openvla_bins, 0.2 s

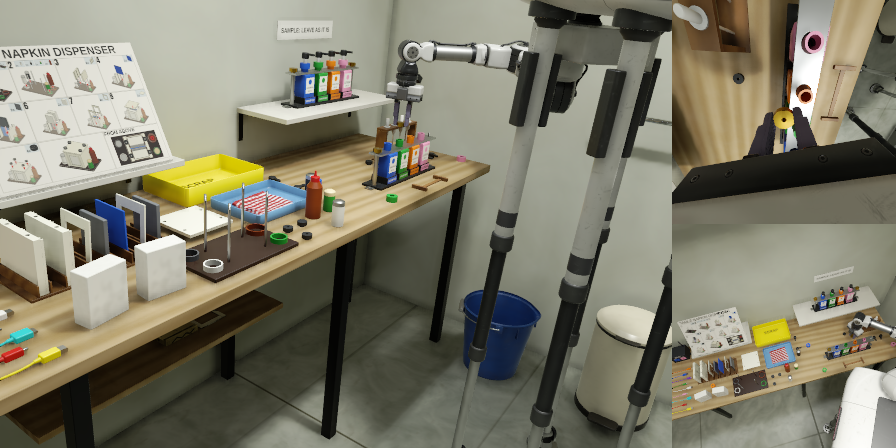R 213 -334 1946, -8 92 37, 94 20 -28, 25. Base. Camera 581, 8 -92 -38

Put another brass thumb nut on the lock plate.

152 116 144 132 75 106 0 128 128 128
